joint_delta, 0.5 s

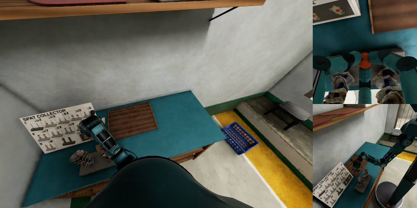R joints -42 23 106 13 -82 162, 429 347 188, 11 9 -99, -46 -88 -14, 12, tips 0 -14 151, 12 7 151, -12 7 151. Torso joints 777. Base. Camera 107 -7 828, 64 -6 -77, -10 -100 0

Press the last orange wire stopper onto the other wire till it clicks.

R392531607519344514489t500520489i475485481m525486482 B500500500
